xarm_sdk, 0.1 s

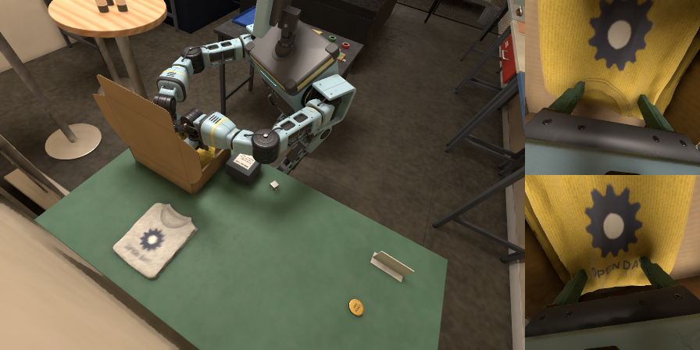R 620 -92 28, 1 -1 -100, 89 45 1, 95. L 557 44 29, 0 1 -100, -89 -45 0, 95. Base. Camera 781 754 900, -39 -44 -81, -84 54 10
right.set_servo_cartesian([620.2, -92.3, 27.6, 179.6, 0.8, 116.6])
right.set_gripper_position(733)
left.set_servo_cartesian([557.1, 44.4, 28.6, 180.0, 0.5, -63.1])
left.set_gripper_position(733)
base.move(0.0, 0.0, 0.0)

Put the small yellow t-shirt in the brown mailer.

right.set_servo_cartesian([623.4, -89.8, 26.8, 179.8, 0.8, 116.6])
left.set_servo_cartesian([560.5, 46.4, 27.5, 179.9, 0.5, -63.1])
base.move(0.0, 0.1, 0.0)
